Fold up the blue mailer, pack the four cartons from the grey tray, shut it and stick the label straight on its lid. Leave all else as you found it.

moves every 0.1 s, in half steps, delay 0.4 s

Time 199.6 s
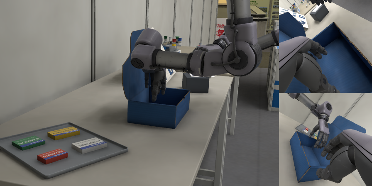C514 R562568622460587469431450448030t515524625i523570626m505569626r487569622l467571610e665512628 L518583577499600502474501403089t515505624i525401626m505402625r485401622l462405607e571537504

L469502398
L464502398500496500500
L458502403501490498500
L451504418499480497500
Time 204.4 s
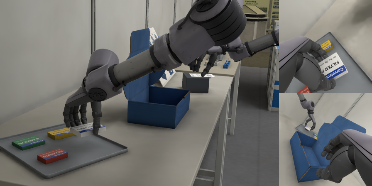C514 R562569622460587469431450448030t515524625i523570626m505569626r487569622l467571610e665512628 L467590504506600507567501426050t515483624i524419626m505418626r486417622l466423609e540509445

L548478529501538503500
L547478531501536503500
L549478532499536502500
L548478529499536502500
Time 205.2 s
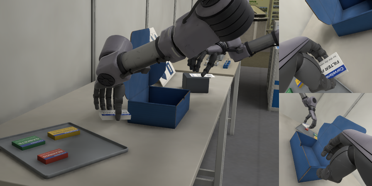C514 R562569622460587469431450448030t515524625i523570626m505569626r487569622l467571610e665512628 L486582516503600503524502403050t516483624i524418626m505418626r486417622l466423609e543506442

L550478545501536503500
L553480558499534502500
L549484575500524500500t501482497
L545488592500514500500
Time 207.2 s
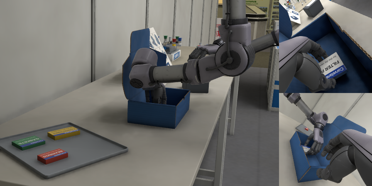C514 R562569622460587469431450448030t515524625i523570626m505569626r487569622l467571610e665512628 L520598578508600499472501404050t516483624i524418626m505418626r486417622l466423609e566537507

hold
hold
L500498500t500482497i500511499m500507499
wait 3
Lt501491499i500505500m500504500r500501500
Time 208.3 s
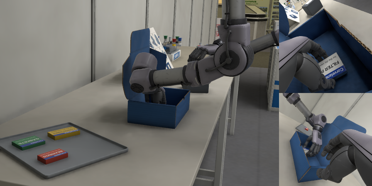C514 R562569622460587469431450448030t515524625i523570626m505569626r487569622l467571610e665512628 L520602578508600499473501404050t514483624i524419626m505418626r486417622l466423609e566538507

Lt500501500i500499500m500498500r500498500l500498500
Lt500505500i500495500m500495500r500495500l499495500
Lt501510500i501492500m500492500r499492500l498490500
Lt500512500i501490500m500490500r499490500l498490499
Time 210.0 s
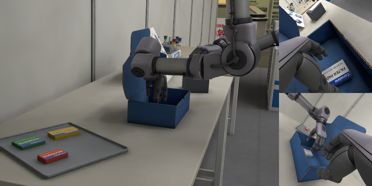C514 R562569622460587469431450448030t515524625i523570626m505569626r487569622l467571610e665512628 L520587576502600501473502404079t515500625i525407626m505406626r485406622l463411609e570537505

L465500396
L464500398
L460502400498496499500
L452502406498492499500
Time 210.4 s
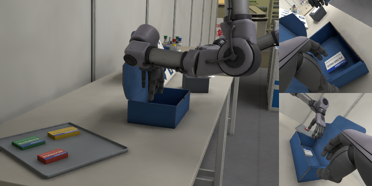C514 R562568622460586469431450448030t515524625i523570626m505569626r487569622l467571610e665512628 L514579559499600502473502404079t515500625i525407626m505406626r485406622l463411609e564535487

L440504427498484499500
L425506451499474497500
L417506477501466498500
L419506492501464498500
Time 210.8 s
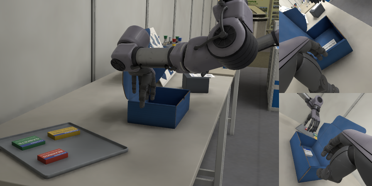C514 R562569622460586469431450448030t515524625i523570626m505569626r487569622l467571610e665512628 L506578537500600502475502403079t515500625i525407626m505406626r485406622l463411609e553524461

L422506499499464497500
L421506501499462497500
L421506501501462498500
L421506501501464498500
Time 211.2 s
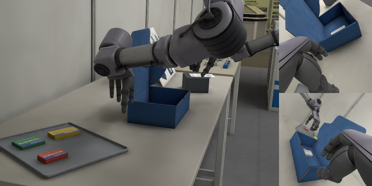C514 R562569622460586469431450448030t515524625i523570626m505569626r487569622l467571610e665512628 L490579528502600502495502400079t515500625i525407626m505406626r485406622l463411609e543516452

L422506502499464497500
L422504502499464497500
L423504500501464498500
L423506500501464498500
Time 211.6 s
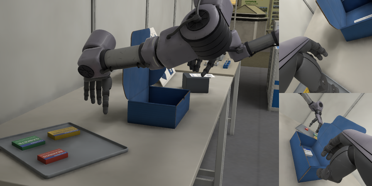C514 R562569622460587469431450448030t515524625i523570626m505569626r487569622l467571610e665512628 L475580528504600503519503402079t515500625i525407626m505406626r485406622l463411609e537518455

L422506502499464497500
L424506503499464497500
L440504501501472498500
L471502500500486500500
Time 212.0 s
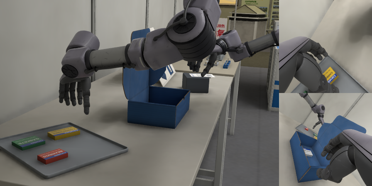C514 R562569622460587469431450448030t515524625i523570626m505569626r487569622l467571610e665512628 L456581527506600505548502412079t515500625i525407626m505406626r485406622l463411609e530520461

hold
hold
hold
hold
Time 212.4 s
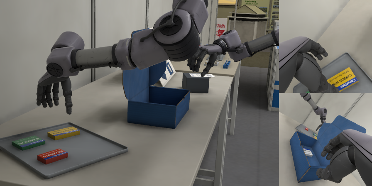C514 R562569622460587469431450448030t515524625i523570626m505569626r487569622l467571610e665512628 L442582527507599508567501425079t515500625i525407626m505406626r485406622l463411609e522521468

L506532499m500501500r500501500l500501500
L513564499t500496500i500504500m500504500r500504500l501504500
L514572500i499507500l501503500
L510564499i500503500m500504500r500504500l500500499
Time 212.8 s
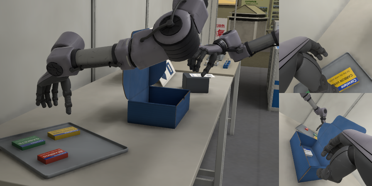C514 R562569622460587469431450448030t515524625i523570626m505569626r487569622l467571610e665512628 L442582527506600507567501426079t515500625i525407626m505406626r485406622l463411609e522521468

L503550499t500496500i500503500m500505500r500505500
L500538500t500496500i500503500m500505500
L502520501r500503500
Lt500499500i500499500m500501500l499496498
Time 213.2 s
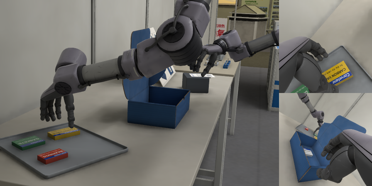C514 R562569622460587469431450448030t515524625i523570626m505569626r487569622l467571610e665512628 L444595527507600507567501426071t515497625i524412626m505410626r485410622l465418611e524524472

Lt500492500i500503500m500503499r500501500l499496498
Lt500498500i500501500m500500499
Lt500496500i500502500m500502500r500504500l500500498
Lt500501500m500503501r500503500l499496498
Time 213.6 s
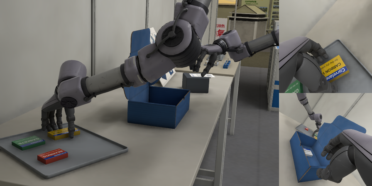C514 R562569622460587469431450448030t515524625i523570626m505569626r487569622l467571610e665512628 L444602527506600507567501426064t515493625i524414626m505415626r486414622l465418611e524527477

Lt500497500i500503500m500505501r500505500l500499499
Lt500496500i500504500m500505500r500505500l500501499
Lm500506500r500505500l501505500
Lt500496500i500504500m500506500r500505500
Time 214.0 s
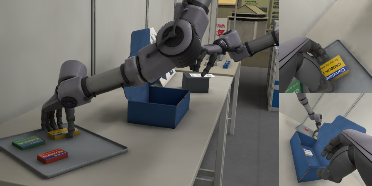C514 R562569622460587469431450448030t515524625i523570626m505569626r487569622l467571610e665512628 L444601527506600507567501426059t515489625i524416626m505416625r486415622l464417611e524527477

Lt500496500i500505500m500506500r500505500l501505500
Lt500496500i500505500m500506500r500505500l501505500
Lt500496500i499506500m500506500r500505500
Lt500501499i499506499m500501499r500505500l501505500
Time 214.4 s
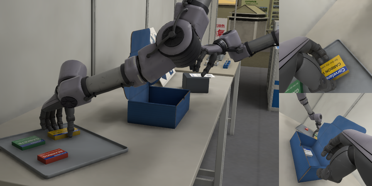C514 R562569622460587469431450448030t515524625i523570626m505569626r487569622l467571610e665512628 L444601527506600507567501426050t515486625i524419626m505423626r486422622l465420609e524527477

L500502500i499507500r501506500l501505500
Li499506500r500500499l501505500
Lt500493500i500501500m500502500r500501500l501505500
Lt501484498i500503498m500505499r500501499l501504500
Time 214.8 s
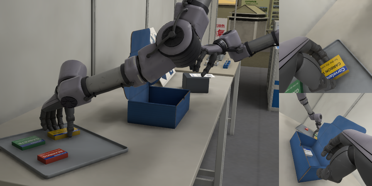C514 R562569622460587469431450448030t515524625i523570626m505569626r487569622l467571610e665512628 L444601527506600507567501426043t515484625i523425626m505427626r487427622l466425609e524527477

Lt502477497i500507498m500506499
Lt502478496i499510497m500506498r500503499
Lt501479496i499511498m500507498l500501500
Lm500508498l500501500
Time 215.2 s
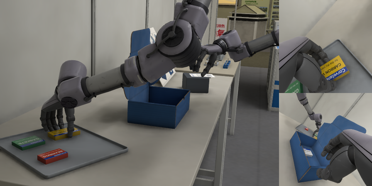C514 R562569622460587469431450448030t515524625i523570626m505569626r487569622l467571610e665512628 L444602527506600507567501426042t515486624i523429626m505428625r487429622l467431609e524527477

L500498500
L500494500
L498484499
L498452499
L499426497
L501448498
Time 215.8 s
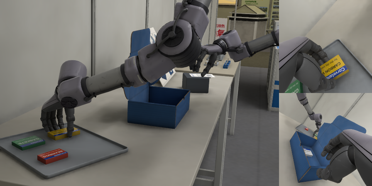C514 R562569622460587469431450448030t515524625i523570626m505569626r487569622l467571610e665512628 L444602527506600507567501426040t515483624i523428625m505429625r487429622l468433609e524527477

L502482501
hold
hold
L529492500499516502500
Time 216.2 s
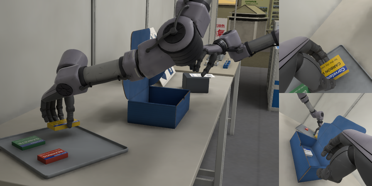C514 R562569622460587469431450448030t515524625i523570626m505569626r487569622l467571610e665512628 L444592527506600507567501426040t515483624i523429625m505429625r487429622l468434609e525524471

L562482500501530503500
L577480500501534503500
L577480500501536503500
L573480502501536503500
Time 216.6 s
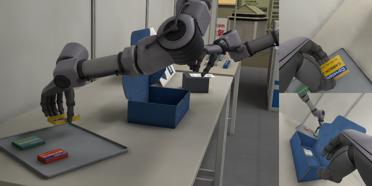C514 R562569622460587469431450448030t515524625i523570626m505569626r487569622l467571610e665512628 L445590527506600507567501426040t515483624i523429625m505429625r487429622l468434609e525523470

L575480502498536503500
L575480499498536503500
L577478500499536502500
L575478502502536501500
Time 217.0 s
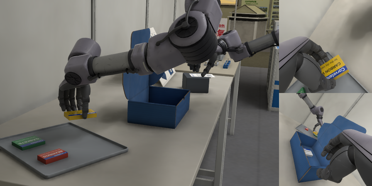C514 R562569622460587469431450448030t515524625i523570626m505569626r487569622l467571610e665512628 L459585527505600505547502412040t515483624i523429625m505429625r487429622l468434609e532521462

L573480502501536503500
L574480501499536502500
L575480502499536502500
L577480510499536502500
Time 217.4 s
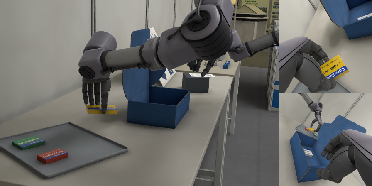C514 R562569622460587469431450448030t515524625i523570626m505569626r487569622l467571610e665512628 L476581527503600503521502402040t515483624i523429625m505429625r487429622l468434609e538517454

L581480522499534502500
L571484549500526500500
L559488574500518500500
L546492594
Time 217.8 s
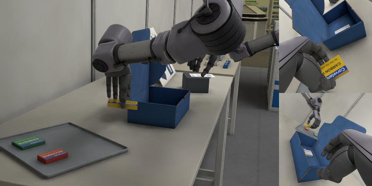C514 R562569622460587469431450448030t515524625i523570626m505569626r487569622l467571610e665512628 L492576528501600502494502400040t515483624i523429625m505429625r487429622l468434609e542514449

L535496600
L531498599
L531498599
L531500602
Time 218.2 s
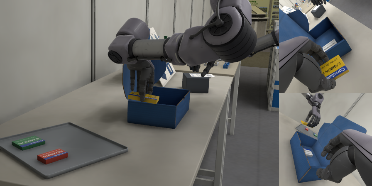C514 R562569622460587469431450448030t515524625i523570626m505569626r487569622l467571610e665512628 L508573537499600501474501404040t515483624i523429625m505429625r487429622l468434609e550521456

L530508596
L522538576501500496500
L514570552498500492500
L502586525497500491500
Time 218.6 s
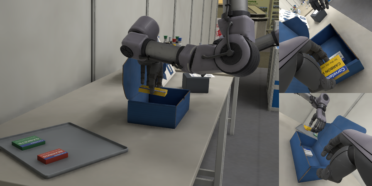C514 R562569622460587470431450448030t515524625i523570626m505569626r487569622l467571610e665512628 L515573559500600501473501404040t515483624i523429625m505429625r487429622l468434609e562534483

L499590509498500489500
L497574501
L498554499
L498528499
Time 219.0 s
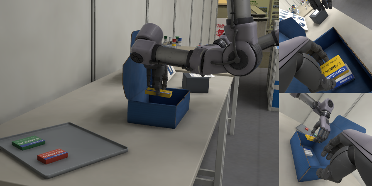C514 R562569622460587470431450448030t515524625i523570626m505569626r487569622l467571610e665512628 L520581576503600500473501404040t515483624i523429625m505429625r487429622l468434609e571537505

hold
hold
hold
Lt500484497i499508498m500506498r500502500
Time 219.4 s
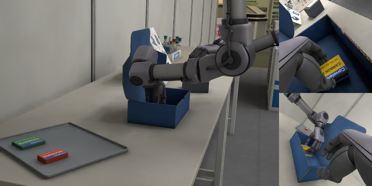C514 R562569622460587469431450448030t515524625i523570626m505569626r487569622l467571610e665512628 L520597578508600499473501404040t515483624i523429625m505429625r487429622l468434609e567537507

Lt500495500i500503500m500502500r500501500
Lt500501500i500499500m500499500r500499500
Ll500499500
Li500499500m500499500r500499500l500498500
Lt500501500i500499500m500499500r500499500
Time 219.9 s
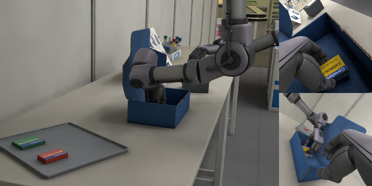C514 R562569622460587469431450448030t515524625i523570626m505569626r487569622l467571610e665512628 L520598577508600499473501404040t515484624i523429625m505429625r487429622l468434609e567537507

Lt500502500i500497500m500497500r500497500l499496500
Lt500506500i501492500m500492500r499491500l498492500
Lt500508500i501489500m500489500r499488500l497486500
Lt500509500i501488500m500488500r499487500l496483500
Lt500510500i501489500m500488500r499488500l497487499
Lt500510500i501489500m500488500r499489500l498490498
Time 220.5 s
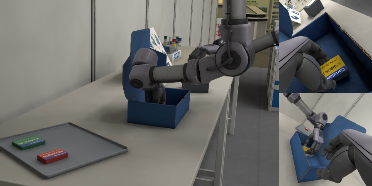C514 R562569622460587469431450448030t515524625i523570626m505569626r487569622l467571610e665512628 L520598577508600499473501404045t515486624i523426626m505426626r487427622l467431609e567537507

Lt500511500i501489500m500488500r499489500l498491496
Lt500507500l498493497
Lt500502500l498493497
hold
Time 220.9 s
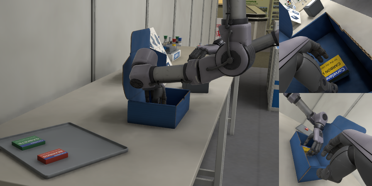C514 R562569622460587469431450448030t515524625i523570626m505569626r487569622l467571610e665512628 L520598577508600499473501404065t515495624i524414626m505415626r486414622l464414610e567537507

hold
hold
L500492500
L501454498501500506500
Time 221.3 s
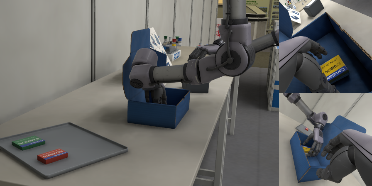C514 R562569622460587469431450448030t515524625i523570626m505569626r487569622l467571610e665512628 L520598577508600499473501404090t515506625i525402626m505402626r485402622l462408608e567537507

L502416494502500511500
L495412471502500511500
L484430444502500508500
L473460420
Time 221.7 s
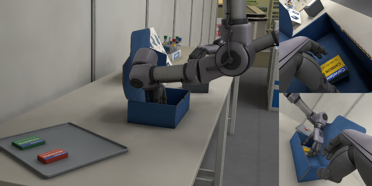C514 R562569622460587469431450448030t515524625i523570626m505569626r487569622l467571610e665512628 L520598577508600499473501404089t515505625i525402626m505401626r485401622l462405607e567537507

L468486407502500501500
L466498399
L467500397
L464500398
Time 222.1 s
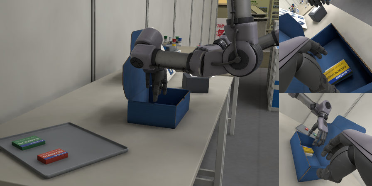C514 R562569622460587469431450448030t515524625i523570626m505569626r487569622l467571610e665512628 L518581571500600501473501404089t515505625i525402626m505401626r485401622l462405607e569536499

L462502401498498499500
L450504408498494499500
L438502419500486500500
L422504440501478498500
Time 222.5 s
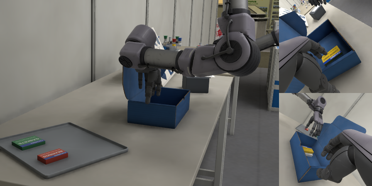C514 R562569622460586469431450448030t515524625i523570626m505569626r487569622l467571610e665512628 L512578550499600502473502404089t515505625i525402626m505401626r485401622l462405607e558530472

L409506457499470497500
L401506469499466497500
L398506474499464497500
L399506475499464497500
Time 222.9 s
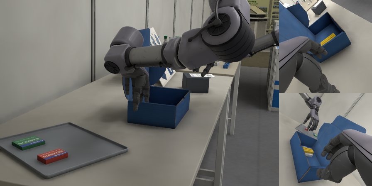C514 R562569622460586469431450448030t515524625i523570626m505569626r487569622l467571610e665512628 L501579530500600502478502402089t515505625i525402626m505401626r485401622l462405607e547517452

L398506476501464498500
L397506475501462498500
L401506476499464497500
L400506478499464497500
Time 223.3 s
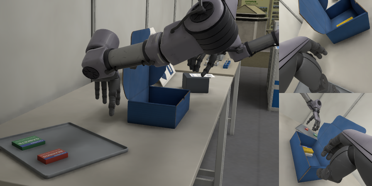C514 R562569622460586469431450448030t515524625i523570626m505569626r487569622l467571610e665512628 L480580522503600503503503400089t515505625i525402626m505401626r485401622l462405607e537514450

L400506478498464499500
L398506476498464499500
L401506476499464497500
L400506478501464498500
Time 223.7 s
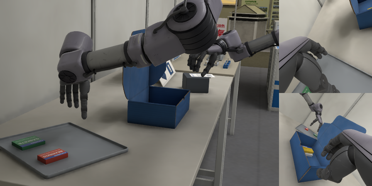C514 R562569622460587469431450448030t515524625i523570626m505569626r487569622l467571610e665512628 L457581515505600505530503405089t515505625i525402626m505401626r485401622l462405607e527515455

L408506480501466498500
L444504490498480499500
L482502498
hold
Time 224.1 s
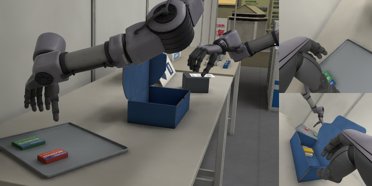C514 R562569622460587469431450448030t515524625i523570626m505569626r487569622l467571610e665512628 L435582510506600506555502417089t515505625i525402626m505401626r485401622l462405607e516516464

hold
L501502503500500500500
hold
L500518500500496500500t500497500i500503500m500502500r500503500l501504502
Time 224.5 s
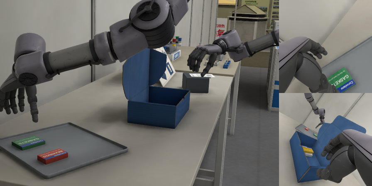C514 R562569622460587469431450448030t515524625i523570626m505569626r487569622l467571610e665512628 L422582506506600507568501427089t515505625i525402626m505401626r485401622l462405607e508514470

L502548497500492500500t500494500i499506500m500506500r500504500l501505502
L504566498500492500500t500496500i500504500m500509500r500504500l501505502
L504566498500492500500t500496500i500504500m500504500r500504500
L501558498t500497500i500504500m500504500r500504500
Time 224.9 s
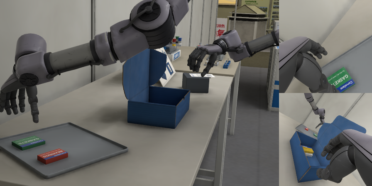C514 R562569622460587469431450448030t515524625i523570626m505569626r487569622l467571610e665512628 L422583507506600507568501427089t515505625i525402626m505401626r485401622l462405607e508515470

L503546499499498502500t500497500r500504500
L500530500t500501500i500499500m500500499r500503500
Lt500495500i500502500m500502499r500502500
Lt500500499i500501500m500501500
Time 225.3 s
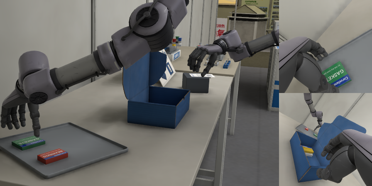C514 R562569622460587469431450448030t515524625i523570626m505569626r487569622l467571610e665512628 L423595506506599508572501431077t515500625i525407626m505408626r485406622l463411609e507517477

Lt500499500i500499500m500501500
Lt500492500i500504500m500503500
Lt500497500i500502500r500503500l501503500
L500500500t500496500i500503500m500505500r500505500l501505500
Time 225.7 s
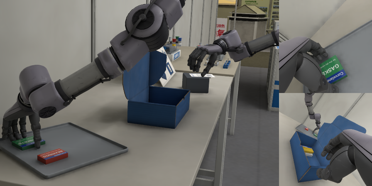C514 R562569622460587469431450448030t515524625i523570626m505569626r487569622l467571610e665512628 L423602506505600508573501431074t515498625i525409626m505409625r485410622l463411609e505518482

Lt500497500i500504500m500505501l501505500
Lt500496500m500505500r500505500l501505500
Lt500496500m500505500r500505500l501505500
Lt500496500i500504500m500505500r500505500l501505500
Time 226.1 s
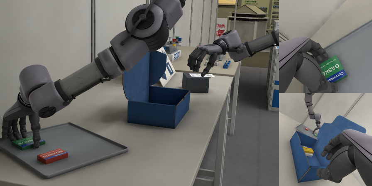C514 R562569622460587469431450448030t515524625i523570626m505569626r487569622l467571610e665512628 L423602506505600508573501431064t515492625i524413626m505413625r485411622l463412609e505518481

Lt500501500i500504500m500501500r500505500l501505500
Li500504500m500499500r500505500l501505500
Li500505500r500500499l501505500
Li500505500r500499500l501505500
